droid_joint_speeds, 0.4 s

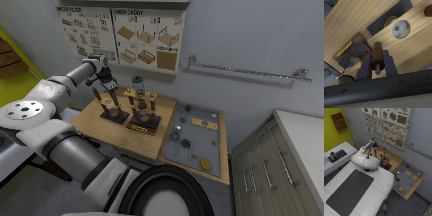R joints -72 107 99 75 72 86 -141, 740 344 226, 0 0 -100, 64 77 0, 24. Torso joints 681. Base. Head 4 47. Camera 249 6 673, 68 5 -73, 7 -100 0

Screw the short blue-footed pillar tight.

[-0.01, -0.10, -0.11, 0.00, 0.12, 0.07, 1.71, 0.83, 0.000, 0.000, 0.000, 0.000, 0.00, 0.00]
